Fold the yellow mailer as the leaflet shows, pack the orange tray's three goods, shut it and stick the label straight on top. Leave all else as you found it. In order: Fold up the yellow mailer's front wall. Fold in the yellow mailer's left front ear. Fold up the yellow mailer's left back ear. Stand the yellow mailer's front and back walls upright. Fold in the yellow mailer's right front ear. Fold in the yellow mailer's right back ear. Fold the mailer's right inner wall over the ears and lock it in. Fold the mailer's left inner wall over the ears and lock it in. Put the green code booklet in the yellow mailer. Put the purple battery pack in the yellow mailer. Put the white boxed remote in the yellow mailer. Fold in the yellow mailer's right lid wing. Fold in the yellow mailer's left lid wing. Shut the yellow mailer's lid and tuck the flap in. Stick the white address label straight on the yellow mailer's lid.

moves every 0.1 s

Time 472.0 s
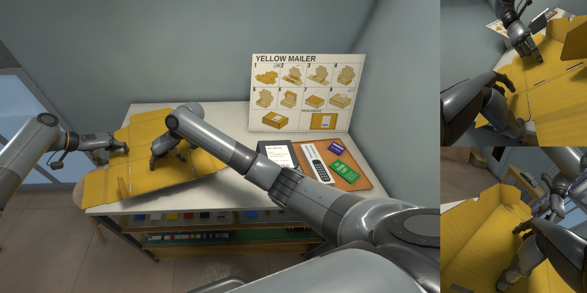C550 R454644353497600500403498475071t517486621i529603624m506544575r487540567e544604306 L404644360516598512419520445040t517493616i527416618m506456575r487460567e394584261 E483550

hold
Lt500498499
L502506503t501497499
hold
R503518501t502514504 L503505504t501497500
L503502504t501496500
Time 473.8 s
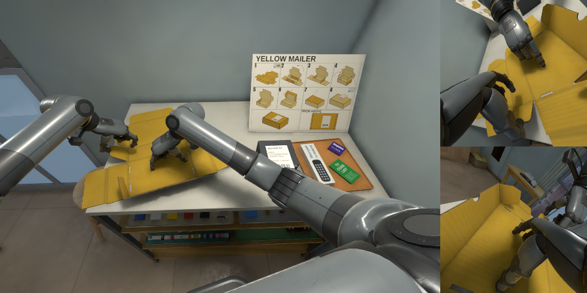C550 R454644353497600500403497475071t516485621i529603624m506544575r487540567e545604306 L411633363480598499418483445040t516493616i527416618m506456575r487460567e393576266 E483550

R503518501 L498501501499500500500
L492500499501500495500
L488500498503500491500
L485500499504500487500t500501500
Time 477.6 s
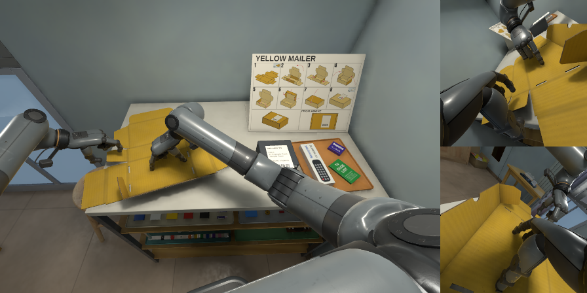C550 R454644352497600500403498475071t517486621i529603624m506544575r487540567e544604306 L400640359517598512419521445039t517492616i527416618m506456575r487460567e392582260 E483550

L500508505
L502513507
R503518501 L508511508
L512505509
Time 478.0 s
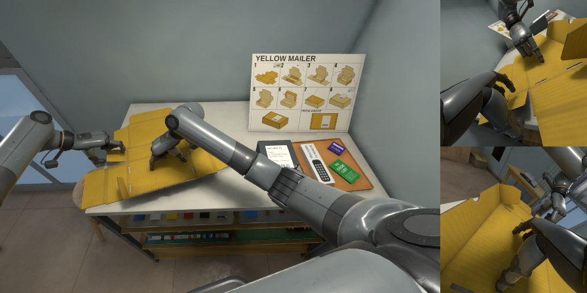C550 R454644352497600500403498475071t517486621i529603624m506544575r487540567e544604305 L402643360517598511419521445039t517492616i527416618m506456575r487460567e394583262 E483550

L515499508
Rt502514504 L517493507
L520486508
L524481510
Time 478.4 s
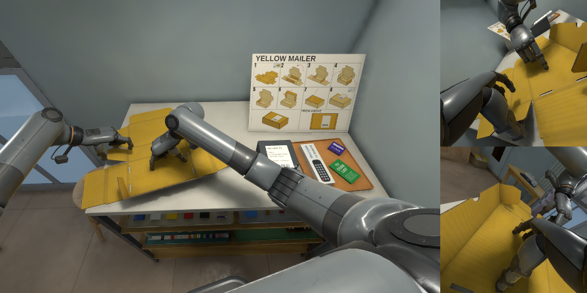C550 R454644352497600500403498475071t517486621i529603624m506544575r487540567e544604306 L410639363517598512419521445039t517492616i527416618m506456575r487460567e394583262 E483550

Rt501514504 L529485512e499495504
R503516500 L532494513
R503506501 L532505514t500499499
R503493501 L529514513t500498499
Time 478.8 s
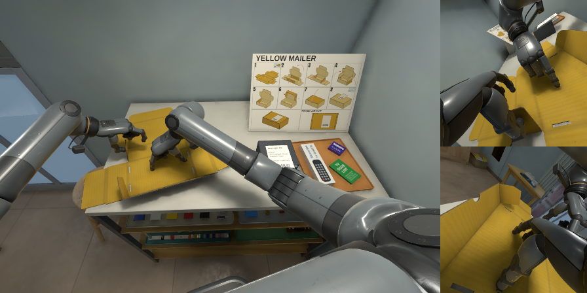C550 R455644352498600500403498475068t516488622i529601625m506544575r487540567e545604305 L423635367517598512419521445040t517492616i527416618m506456575r487460567e396583264 E483550

R502475500t502512503 L521517509
R501460498500501500500t501502500i500501500 L513514505
R503464492500507498500t499491498i501512498 L501501499
R505477488500513495500t499489497i501514497 L489488494
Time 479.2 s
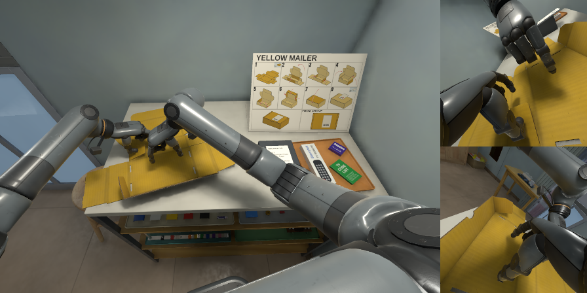C550 R456630350500600500402499480057t518496624i528595626m506544575r487540567e547603306 L429639369517598511419521445038t517491615i527416618m506456575r487460567e399585265 E483550

R506488486500516493500t499491498 L476484491t500500501
R506492485499517493500 L469486490500501500500
R506493485499517493500i500502500 L469491490t500501500
R507494485499517493500 L474493490499502501500t500501500
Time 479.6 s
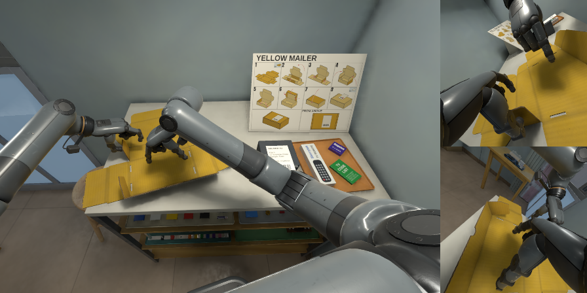C550 R459626344509600498401509505070t517488622i529605624m506544575r487540567e550606303 L417633365517598512419521446038t517491616i527416618m506456575r487460567e394582261 E483550

R507494484500517494500 L479484490498506503500
R507494484500517494500 L483472491498510505500e493480505
R506496486499517493500 L488471492498511506500e494479507
R506499488499517494500 L492477493498509506500
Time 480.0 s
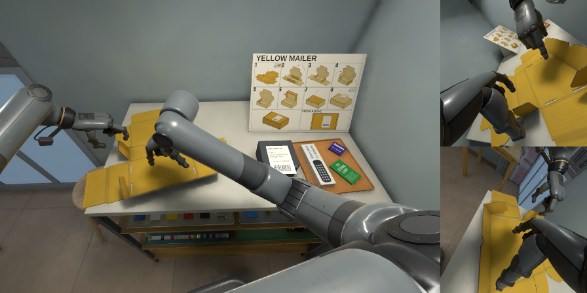C550 R462623337518598493407519531071t517488622i529605624m506544575r487540567e550608300 L409624361512599507411514456039t517492616i527416618m506456575r487460567e391575262 E483550

R504504490498517495500 L500488497499508507500
R502508493498518496500 L508497499501508509500
R502510494498518496500e499503496 L511503501502506509500
R503510494498516496500e503499501 L510505501502504507500
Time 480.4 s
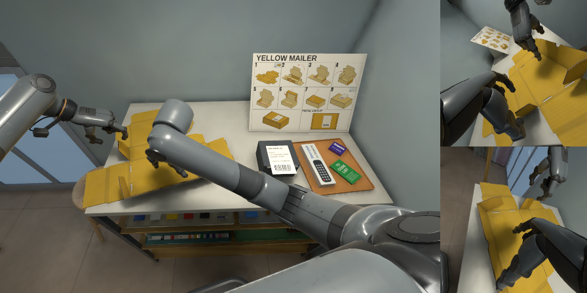C550 R464626333521597485420526555071t517488622i529605624m506544575r487540567e549610297 L411621360501600507406503466039t517492616i527416618m506456575r487460567e391573263 E483550

R502508496498513497500e502499500 L507504500501502504500
R501506497499509498500
R500504498500504499500
hold
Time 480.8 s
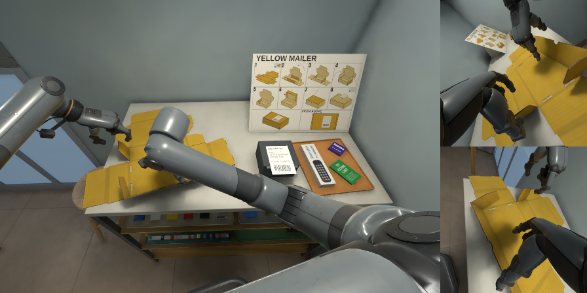C550 R465629331521596480430529565071t517488622i529605624m506544575r487540567e549611297 L413622360497600508405500467039t517492616i527416618m506456575r487460567e391573263 E483550

R500500500500500500500
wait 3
L500499499
L501498498
hold
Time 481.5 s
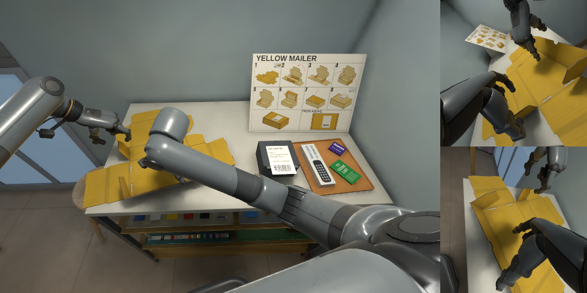C550 R465629331521596480430529565071t517488622i529605624m506544575r487540567e549611296 L413622360497600508405500467039t517492616i527416618m506456575r487460567e391573263 E483550

L500500499
hold
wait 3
Lt500501502i500497502m500500503
Lt500507505i501490506m500499518r500501511
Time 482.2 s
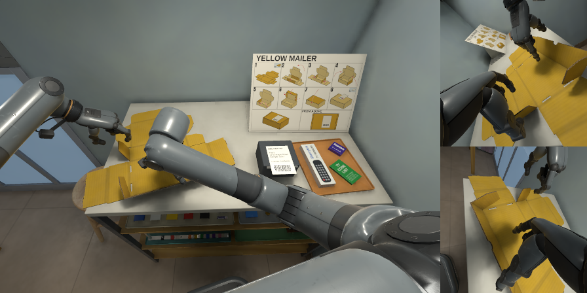C550 R464629331521596480430529565071t517488622i529605624m506544575r487540567e549611296 L413622360497600508405500467040t517492616i527416618m506456575r487460567e391573263 E483550

Lt500515507i501483507m500480540r500490537
Lt500518504i502482503m500450544r498463552
Li501490500m500440530r495437541
Lt501506500i500496499m500456510r495443518
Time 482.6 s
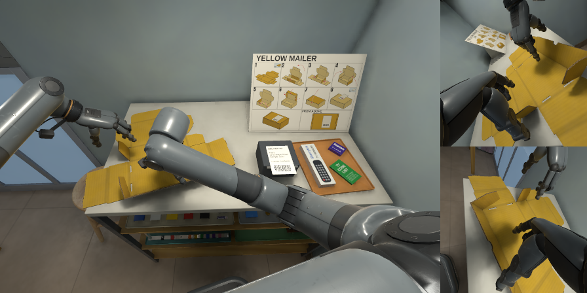C550 R464629331521596480430529565071t517488622i529605624m506544575r487540567e549611296 L413622360497600508405500467089t516510622i529395624m506414624r485427620e391573263 E483550

Lt501503500m500479500r498473502
Lr499488498
Lt500501500
hold
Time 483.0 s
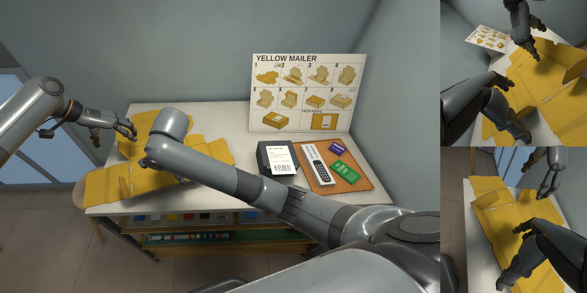C550 R464629331521596480430529565071t517488622i529605624m506544575r487540567e549611296 L413622360497600508405500467096t517513622i529394624m506393625r482395622e391573263 E483550

Rm500500503
Rm500503519r500499511
Ri500501500m500524541r500510537
Rm500547543r498538552
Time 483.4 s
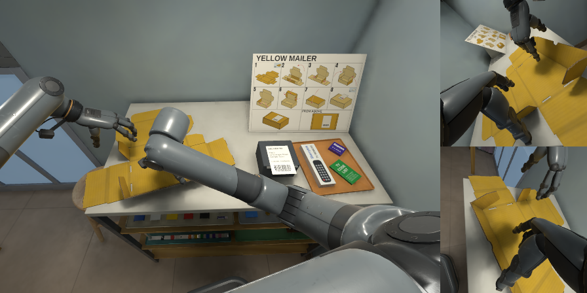C550 R464629331521596480430529565072t517488622i529606624m506547596r487539581e549611296 L413622360497600508405500467096t517513622i529394624m506393625r482394621e391573263 E483550

Rm500558529r495564540
Rm500535510r495557517
Rm500519500r498527502
Rm500508499r499511498
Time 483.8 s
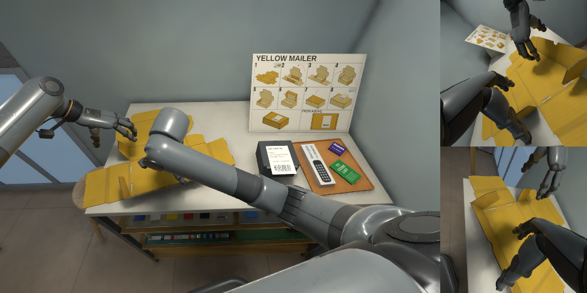C550 R464629331521596480430529565096t517488622i529605624m506601625r482602622e549611296 L413622360497600508405500467096t517513622i529394624m506393625r482394621e391573263 E483550

hold
hold
Rr500502500
hold
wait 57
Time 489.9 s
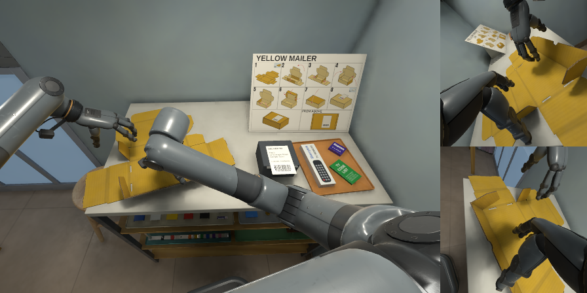C550 R464629331521596480430529565096t517487622i529605624m506607625r482607621e549611296 L413622360497600508405500467096t517513622i529394624m506393625r482394621e391573263 E483550

R502508500 L499503501t500496501i500501500m500501500r500501500
R504517501 L499507503t500491502i499506501m500507500r501506500
R504520501 L499509503500501500500t500486502i499511501m500512500r501511500
R503520501 L499509503t500488501i499514501m500512500r501511500
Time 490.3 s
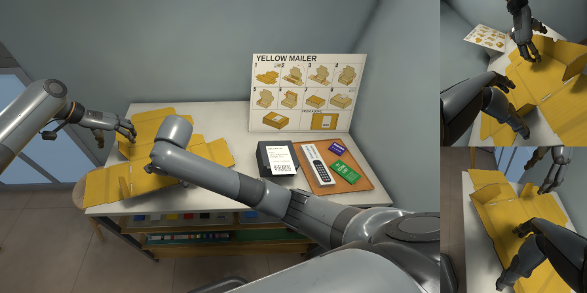C550 R466636332521596480430529565096t517487622i529605624m506607625r482607621e551612295 L412625361497600508405500468084t517503624i528403625m506402625r483402621e392574264 E483550

R501518500 L499514502i499512500m500512500r501511500
R500514500t500503501i500497501m500496500r500496500 L501519500i499511500m500512500r501511500
R500509500t500504501 L501521500i499511500m500512500r501511500
R499508501t500502501r500498500 L500520501t499505498i500505500m500505500r500504500
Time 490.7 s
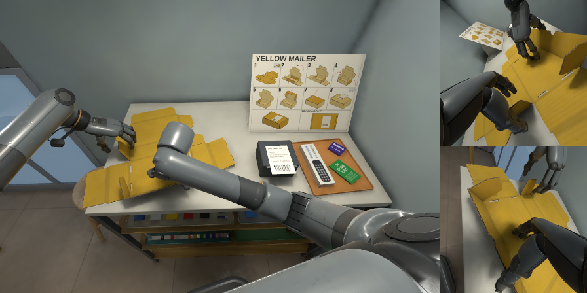C550 R465639333520596482430527566096t517486621i529602625m506605624r482603621e552613294 L412633361497600508405500468064t517497624i527418625m506417625r484415621e394577266 E483550

R498508502498500499500t500506502i500499500m500497501r500495500 L500513502t499499499i500505500m500505500r500505500
R498508502t500509503i500498500m500497501r500495500 Lt500497500i500505500m500505500r500505500
R499508501 Lt500496500
R499508502r500498500 Lt500495500i500505500m500505500r500505500
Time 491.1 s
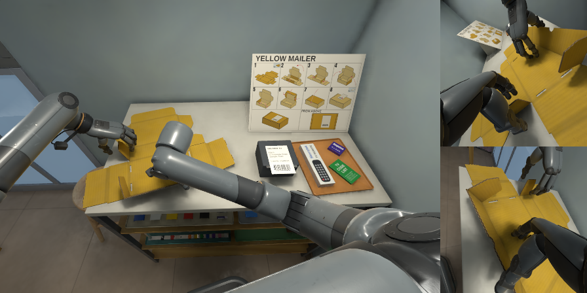C550 R464639333520596481430528566096t517482620i528596627m506602624r483599621e551613295 L412635361497600508405500468057t517495624i526423625m506422625r484420621e394578266 E483550

R498509503 Li500505500m500505500r500505500
R497509503 Lt500495500i499506500m500505500r500506500
R497509503 Lt500495500i499506500m500505500r501506500
R497510503 Lt500495500i499506500m500505500r501506499
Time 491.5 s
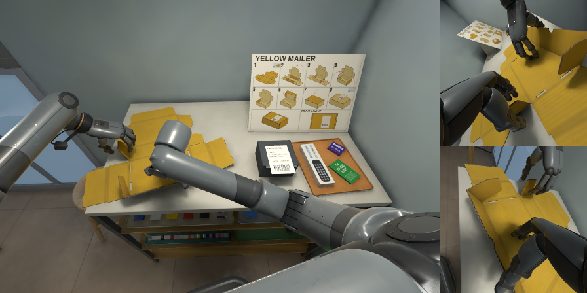C550 R463639334521596481430528566096t516481619i528595627m506600624r483598621e550612295 L412634361497600508405500468044t517490624i526430625m506428625r485427621e394578266 E483550

R497510503 Lt500495500i499506500m500505500r501506499
R497510504 Lt500494500i499506500m500505500r501506500
R497510504 Lt500494500i499506500m500505500
R498511504 L498502502t500494500i499506500m500505500r500504500
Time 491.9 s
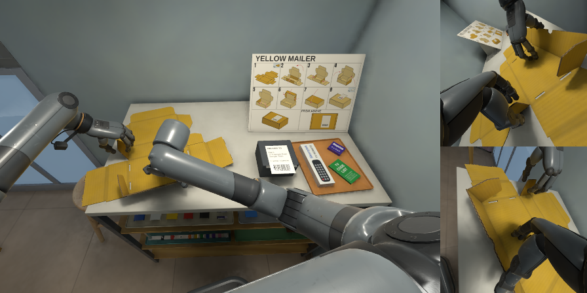C550 R462639335521596481430528566096t516480619i528595627m506598624r483598621e549612296 L412634361497600508405500468031t517483624i525437625m506434625r486434621e394578266 E483550

R498511504 Lt500494500i499506500m500505500r500505500
R497511504 Lt500494500i499506500m500505500r500505500
R497512504 Lt500494500i499507500m500505500r500505500
R498512504 Lt500494500i499507500m500505500r500505500
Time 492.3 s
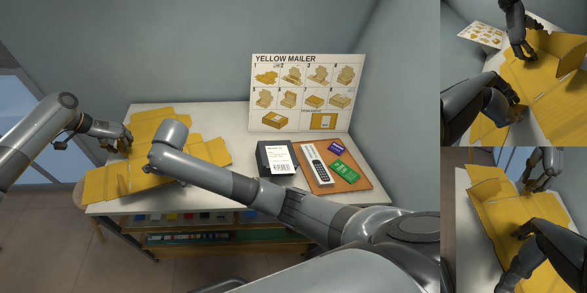C550 R461640336521596481430528566096t517478618i528594627m506597624r483598621e548611297 L412634361497600508405500468017t517476624i524445626m506440625r486440621e394578266 E483550

Lt500493500m500505500r500505500
Lt500494500i500503499m500505500r500505500
R499514502 Lt500494500m500505500r500506500
R499516502 Lt500494500m500505500r500505500
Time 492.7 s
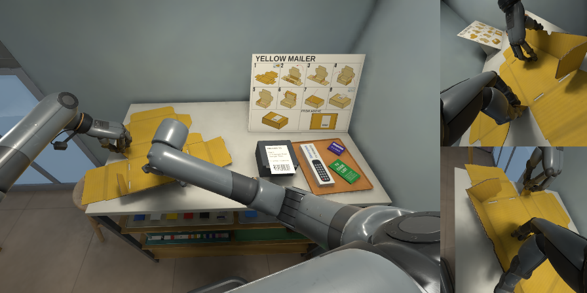C550 R461640336520596482430527566096t517478618i528594627m506597624r483598621e548611297 L412634361497600508405500468004t517470624i524451624m506446625r487446621e394578266 E483550

R500517502 Lt500496500
R500519502 Lt501488496i499507497m500502498r500506500
Lt503478492i499514494m500504497
Lt504470487i498519491m500506496
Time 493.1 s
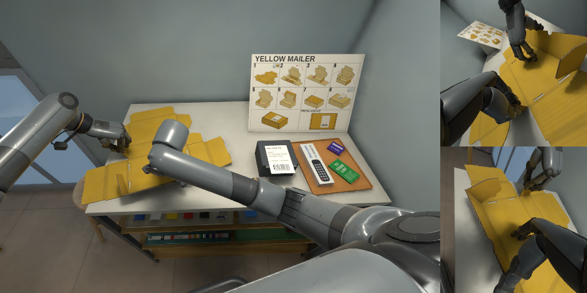C550 R461640337519596482430526566096t517477618i528594627m506596624r483598621e548611297 L412634362497600509405500468000t517467623i524453624m506450623r487452622e394578267 E483550

Lt504471487
Lt504470487m500505498r500505497
hold
hold
L497503504
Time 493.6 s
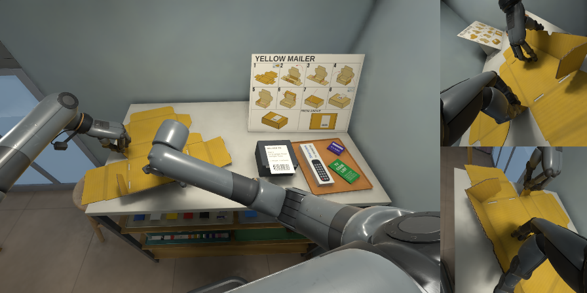C550 R461640337519597482430526566096t517477618i528594627m506596624r483598621e548612297 L412634362497600508405500468000t516466623i524453624m506452623r487452621e394578267 E483550

L496504506
L495505507
hold
hold
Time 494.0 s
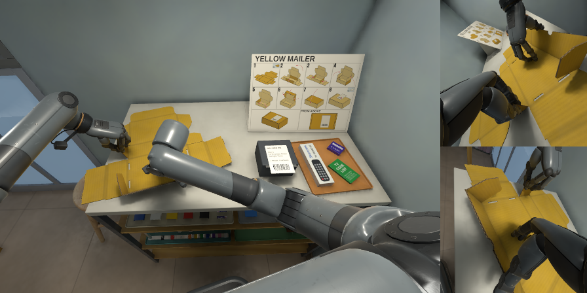C550 R461640337519597483430526566096t517477618i528594627m506597624r483598621e548612297 L411634362497600508405500468000t517466623i524453624m506452623r487452621e394578268 E483550

R501514500
R503509498t500516506i501507498m500506501r500502500
R504505497t499511505i501508498m500506501r499506500
R504502496t499506502i501510497m500505501r499508500 Lt503477491i499514493m500503498r500503499
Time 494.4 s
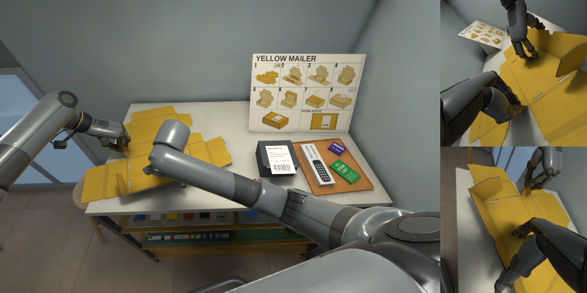C550 R463639335520596482430527566096t518485621i528600626m506605624r482602621e549612296 L412634362498600508405500468000t517466623i524453624m506452622r487452621e395577267 E483550

R501501496500500501500m500504500 Lt501492498i500505498m500501499r500501500
R498501497502500503500r500503500 Lt500501500i500499500m500499500r500499500
R495502497503501504500t499502501m500502500 L500504502t500501500m500499500
R494503498504501504500m500501500 L500504502t500501500i500498501m500498501r500498500
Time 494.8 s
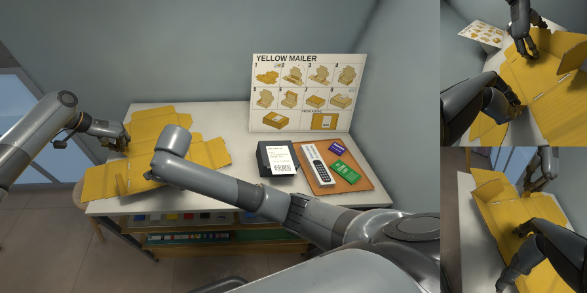C550 R462639333516598485430521568096t516485621i529604624m506608624r482607621e551613293 L411635362497600508405500468002t517469624i524451624m506451622r487451621e395577266 E483550

R496507499502500503500t500503501 L498503503t500501499m500497500r500497500
R499509500m500499500 L496502505t500504500i501493501m500492501r499493500
R500507499500500500500 L495500505i501491500m500491501r499488501
R500507499t500504501m500500501 L494501505t500502500i501489500r499490500
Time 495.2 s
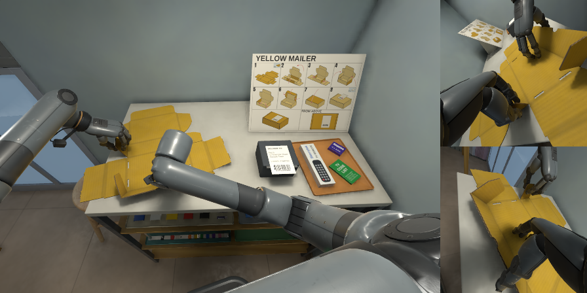C550 R461640333513598488429518569096t517486621i529604624m506607624r482607621e552614292 L409635364497600508405500468013t517472624i524444625m506442623r486442622e396577269 E483550

L496501504t500498500i501493500m500496501
Lt500496500m500498501
Lt500496500
Rt500503501m500500501 Lt500496500i500504499m500502500r500503500
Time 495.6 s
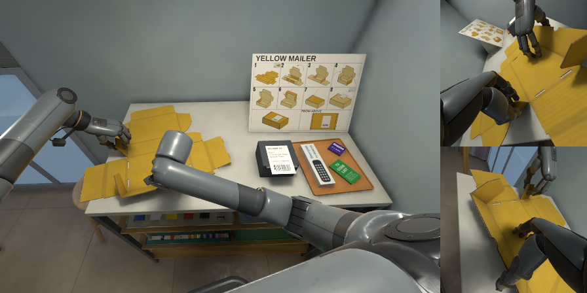C550 R461640333513599488429517569096t517487621i529604624m506607624r482607621e552614292 L409635364497600508405500468013t517469623i525439625m506440625r486439621e397577270 E483550

Lt500495500i499506500m500505500r500505500
Lt500495500
Lt500495500i500505500m500505500r500505500
Rm500500501 Lt500495500i500505500m500505500r500505500
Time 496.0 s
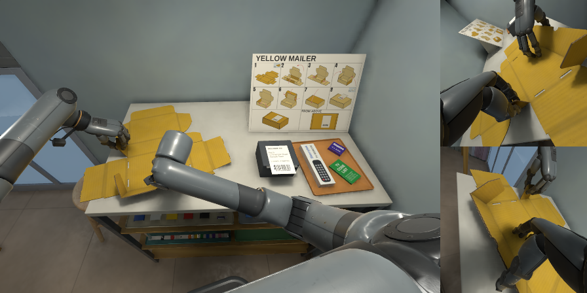C550 R461640333513599489429517569096t517487621i529604624m506607624r482607621e552614292 L409635364497600508405500468002t517464624i524445625m506445625r487444621e397577270 E483550

Rt501504501 Lt500497500r500505500
Lt501489496i499506497m500502498r501506500
L499502501t503478490i499512494m500505496
R500506500t500507502i500499501m500496501r500496500 Lt505469485i499516491m500507495r500505498
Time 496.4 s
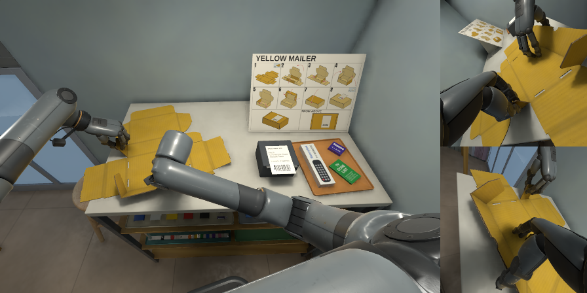C550 R461640333513599489429517569096t517488622i529604624m506607625r482607621e552614292 L409635364497600508405500468000t516462623i524447624m506447624r487448622e397577270 E483550

R498505502496500497500t500508502m500495501 Lt504471486i499516492r501507497
R497504503494500494500t500510503i500498501m500497501r500498500 Lm500508496
R497504503493500493500t500507502i500497500m500495500r500497500e488492513
R496504503493500494500t500505501i499495500m500495500r500496500e490490515 Lm500507497
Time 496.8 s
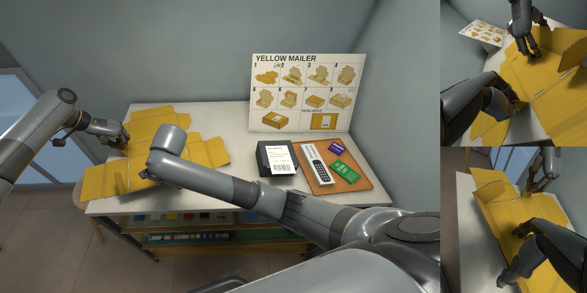C550 R460639334518597483431525568094t517492623i528600625m506604624r482602621e549612295 L409635364497600508405500469000t516462623i524448624m506447624r487448622e397577270 E483550

R496504503493500494500m500494500e491490514
R497504503494500495500i500496500m500493501r500496500e492490513
R498504502494500495500t500503501i500499500m500498501r500495500e494490512
R498504502495500495500t500512502i500495501m500496501r501494500e493490511
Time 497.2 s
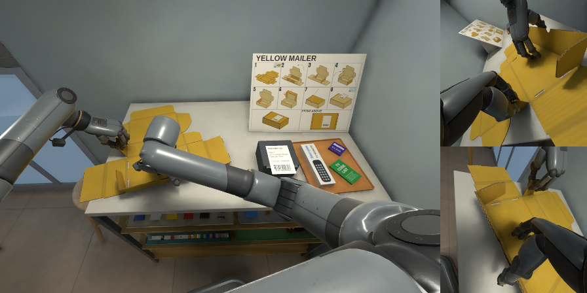C550 R458639335524594477432533566087t517494623i528596625m506600624r483596621e546608301 L409635364497600508405500469000t516462623i524448624m506447624r487448622e397577269 E483550

R498504502495500496500t501524502i499489501m500494501e493493507
R498505501496500497500t501535500i499483501m500491501
R498506501t501529499i499485501
R499505501t502524495i499486498m500488500r500497500
